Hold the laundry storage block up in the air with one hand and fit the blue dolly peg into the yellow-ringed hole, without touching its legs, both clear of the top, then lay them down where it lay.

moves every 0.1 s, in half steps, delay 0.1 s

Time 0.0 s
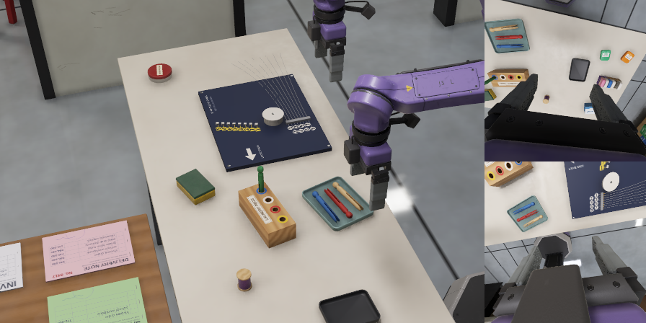C541 R539767640500600500475500597094e619702663 L550771539500600500525500403094e634713542

hold
R500504500 L500504500
R500514500e500516500 L500514500e500516500
R500530500e500532500 L500530500e500532500
R500548500e500546500 L500546500e500546500
R500558500e500550500 L500558500e500548500
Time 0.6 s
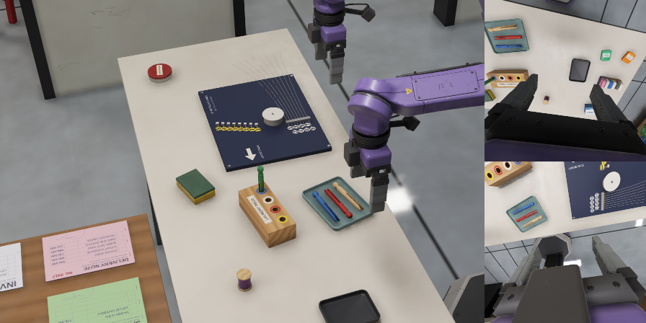C541 R539770640500600500475500597094e619705663 L550773539500600500525500403094e634715542

R500560500e500550500 L500560500e500550500
R500554500e500550500 L500554500e500550500
R500550500e500550500 L500550500e500550500
R500548500e500550500 L502548500e500550500
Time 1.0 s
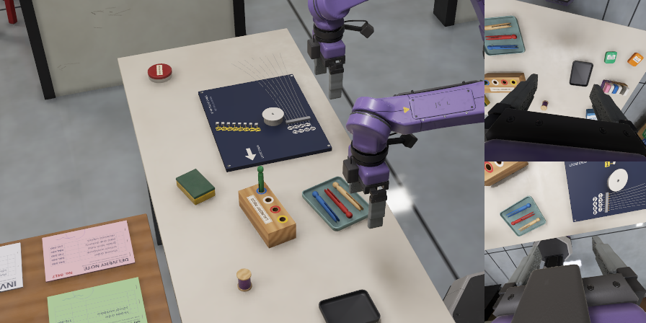C541 R539780640500600500475500597094e619714663 L550784539500600500525500403094e634724542

R500548500e500550500 L500548500e500550500
R500548500e500548500 L500548500e500548500
R502546500e500546500 L500546500e500548500
R502546500e502546500 L502546500e500546500
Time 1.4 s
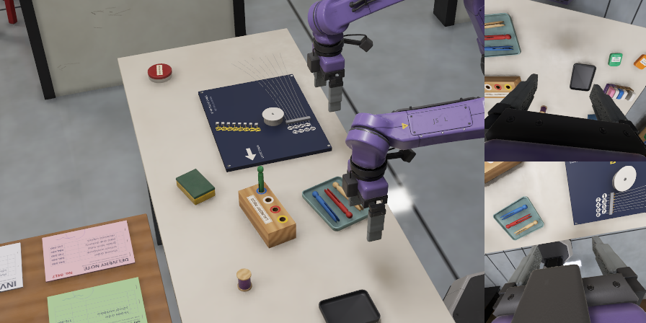C541 R539790640500600500475500597094e619723663 L550793539500600500525500403094e634734542

R500538500e502548500 L502540500e502546500
R500526500e502540500 L500526500e500538500
hold
hold
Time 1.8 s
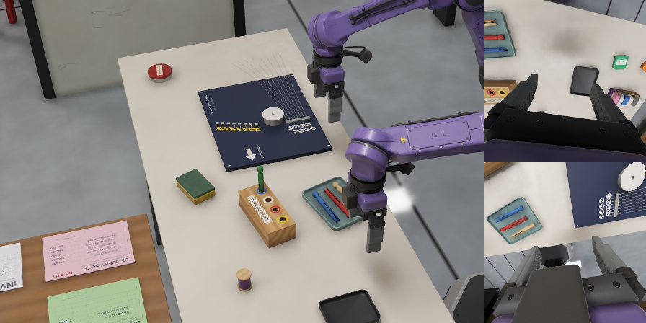C541 R539797640500600500475500597094e619732663 L550800539500600500525500403094e634742542

hold
hold
hold
R497502490498510498500 L499502508509488495500
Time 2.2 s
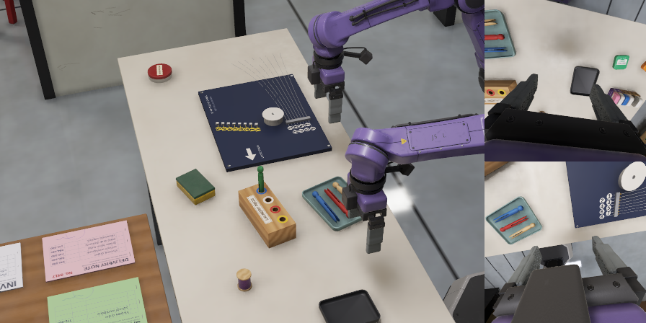C541 R539797640500600500475500597094e619732663 L550800539500600500525500403094e634743542

R497500479497522494500 L500504516517476492500
R494500471497532492500 L497506524526464489500
R492500469495536489500 L496506528530458488500
R492502465495538489500 L494504531532454486500
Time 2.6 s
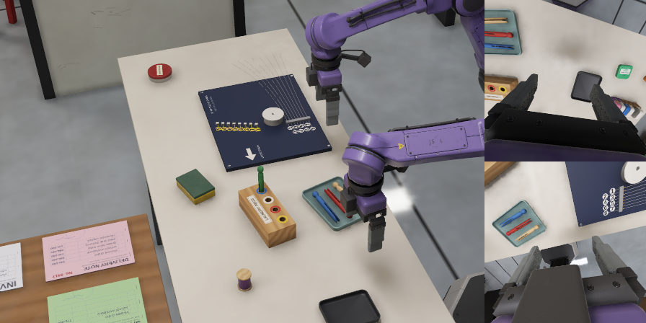C541 R538797636504600498489502599094e616734659 L550801542504599512540509409094e631746539

R493500463495542489500 L493502535534452484500
R491500461495544489500 L487502537534452484500
R491500461494544487460 L483500534534452484500
R491500461494544487460 L478500533534450484500
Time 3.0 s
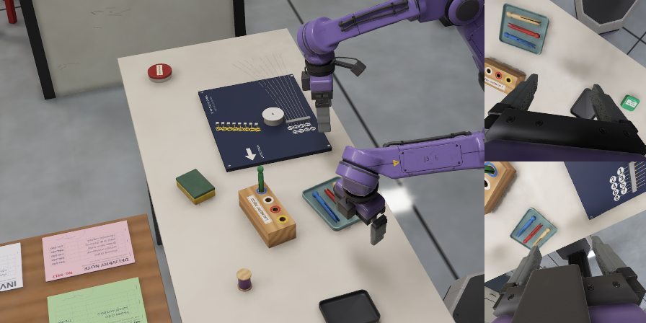C541 R537797629510599493517505598093e612738655 L548801548506594534567521429094e628750535

R491500461494544487460 L472498533536450485500
R489500460493544489466 L466496532536450485500
R489502458493546489500 L462496529536452485500
R489508458493546489500 L456498529534452486500
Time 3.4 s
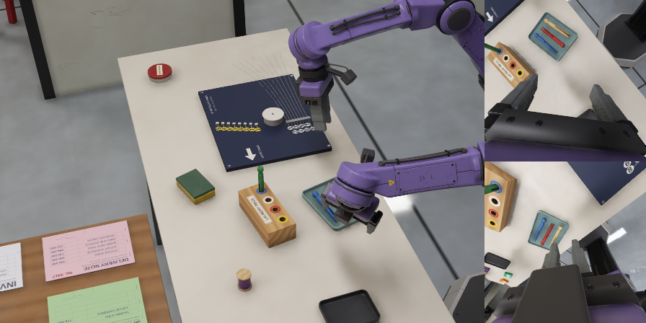C541 R535797623514598487541506591020e608740653 L543801554502585553586526456094e626753532

R489518458494544487500 L452502528534450486500
R489534458494544487500 L448510528534450486500
R489550460494544487500 L442520525536450485500
R489566462493542489500 L437534522536450485500
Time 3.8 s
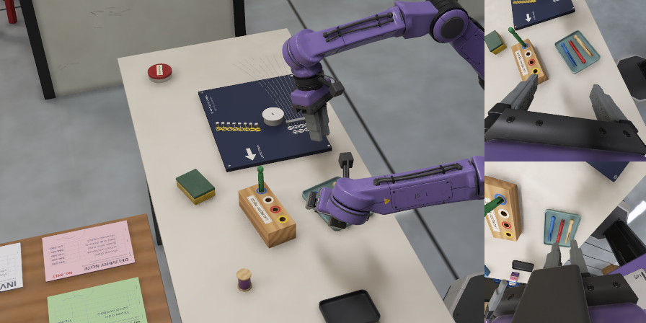C541 R533801614517596478568505573020e603745650 L534802559488570571597522495094e623758529

R490576466495538491500 L433544520534450486500
R492576469495532491500 L431554517532452486500
R493570473497530494500 L433558516530456488500
R493558479497524494500 L440556512528460489500
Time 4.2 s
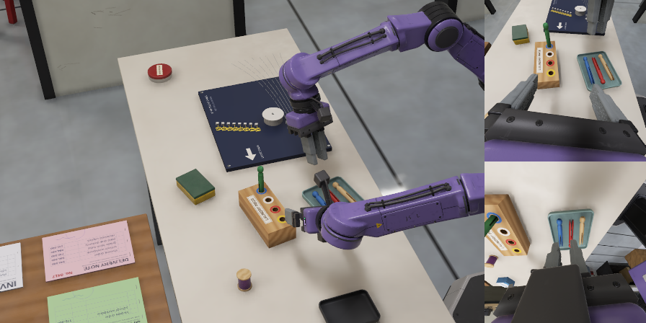C541 R532813608517594472582502557020e601748648 L523809563473557578596511525094e620764528

R494546483499520496500 L450548510521466493500
R497526490498512498500 L469530506513480496500
hold
L498502502502498500500
